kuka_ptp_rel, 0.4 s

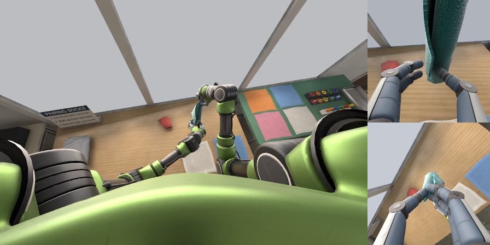R joints -2 -1 131 28 -85 140, 504 -156 1192, 26 2 -97, -65 -73 -19, 0, tips 0 -9 146, 12 3 147, -12 5 148. L joints -58 -7 93 -29 -29 141, 446 -119 1018, 85 6 -53, 0 -99 -11, 22, tips 0 20 145, 12 -19 146, -12 -19 146. Torso joints 839. Base. Head -5 66. Camera 92 -6 1821, 41 -4 -91, -9 -100 0

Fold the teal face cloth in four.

L: PTP_REL {A1 0.69, A2 0.52, A3 -0.29, A4 1.36, A5 -0.28, A6 -1.91}
L: GRIP(9.4)
L: SET_thumb({thumb_x 0.0, thumb_y -6.7, thumb_z 0.0})
L: SET_index({index_x 0.0, index_y 7.7, index_z 0.1})
L: SET_middle({middle_x 0.0, middle_y 7.6, middle_z 0.1})
